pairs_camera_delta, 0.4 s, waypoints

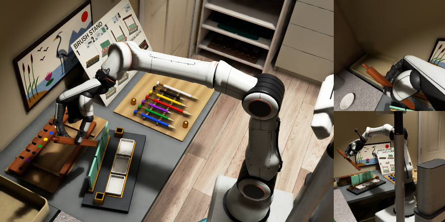R -283 81 1232, -10 99 10, -97 -12 22, 14, tips 22 49 176, 33 84 178, 9 84 178, -14 60 79, -31 59 72. Base. Camera 2159, 7 -68 -73

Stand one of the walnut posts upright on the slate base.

position x=+39 y=+50 z=-26 rotation rx=-21.0 ry=-0.9 rz=+1.3 grip=-14 thumb thumb_x=+3 thumb_y=+30 thumb_z=-11 index index_x=-2 index_y=-15 index_z=-5 middle middle_x=-1 middle_y=-14 middle_z=-7 ring ring_x=+0 ring_y=+0 ring_z=+0 little little_x=+0 little_y=+0 little_z=+0 | base forward=+0 left=+0 turn_left=+0.0
